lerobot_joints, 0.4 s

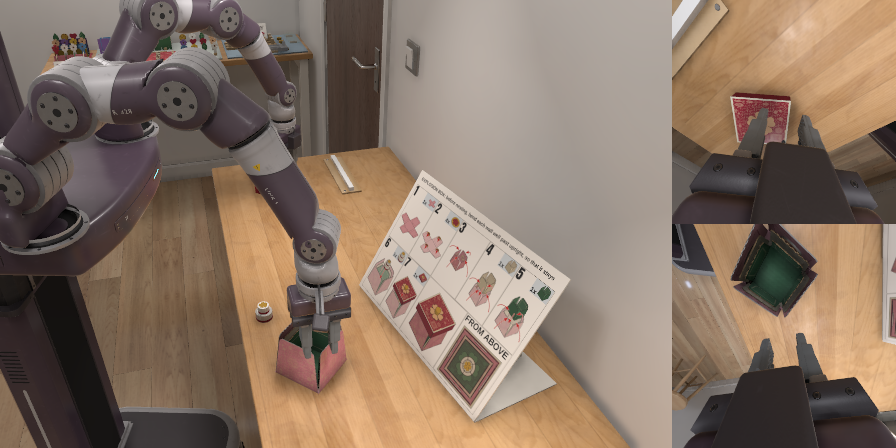R joints 5 44 26 80 0 30 -112, 494 -227 137, -1 0 -100, 96 28 0, 35. L joints 46 38 51 60 2 30 -78, 356 491 94, 1 -1 -100, -51 -86 1, 45. Torso joints 823. Base. Camera 551 -922 835, -3 84 -55, 100 4 -1
{"right_j1.pos": 5.3, "right_j2.pos": 44.2, "right_j3.pos": 26.4, "right_j4.pos": 80.1, "right_j5.pos": 0.2, "right_j6.pos": 29.6, "right_j7.pos": -111.8, "right_grip.pos": 37, "left_j1.pos": 46.1, "left_j2.pos": 38.5, "left_j3.pos": 51.5, "left_j4.pos": 60.4, "left_j5.pos": 1.7, "left_j6.pos": 29.8, "left_j7.pos": -78.4, "left_grip.pos": 48, "t1.pos": 823.1, "forward.pos": 0.0, "left.pos": 0.0, "turn_left.pos": 0.0}

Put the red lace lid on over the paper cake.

{"right_j1.pos": 5.3, "right_j2.pos": 44.3, "right_j3.pos": 26.3, "right_j4.pos": 80.0, "right_j5.pos": 0.2, "right_j6.pos": 29.6, "right_j7.pos": -111.8, "right_grip.pos": 37, "left_j1.pos": 52.2, "left_j2.pos": 47.5, "left_j3.pos": 44.6, "left_j4.pos": 52.0, "left_j5.pos": 0.6, "left_j6.pos": 35.5, "left_j7.pos": -78.8, "left_grip.pos": 48, "t1.pos": 823.1, "forward.pos": 0.0, "left.pos": 0.1, "turn_left.pos": 0.0}
